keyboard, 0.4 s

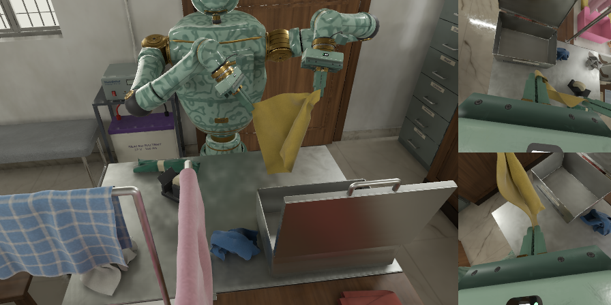R 52 465 874, 61 77 -21, -32 0 -95, 2. L 250 413 849, -14 78 -61, -99 -17 1, 2. Base. Camera 769, -2 59 81, 100 3 0

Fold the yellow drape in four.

R> d12 r3 w5 i1 q2 j3 L> d17 f7 w10 i5 q10 j11
